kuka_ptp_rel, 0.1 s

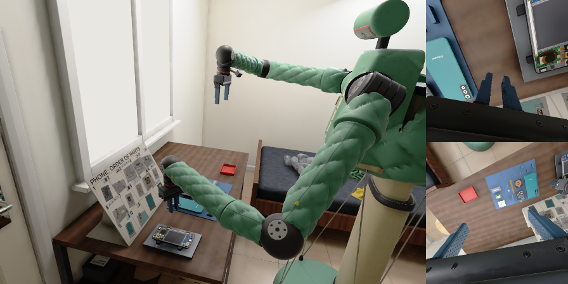R joints 93 22 -82 106 -86 98 -95, 681 81 504, 0 0 -100, 0 100 0, 110. L joints 24 46 -30 94 53 -95 1, 730 438 70, -4 -3 -100, 39 92 -4, 19. Torso joints 827. Camera 262 1160 720, 36 -86 -36, -91 -41 6

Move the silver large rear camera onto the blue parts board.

L: PTP_REL {A1 -0.87, A2 0.69, A3 1.50, A4 -0.60, A5 0.01, A6 0.83, A7 2.43}
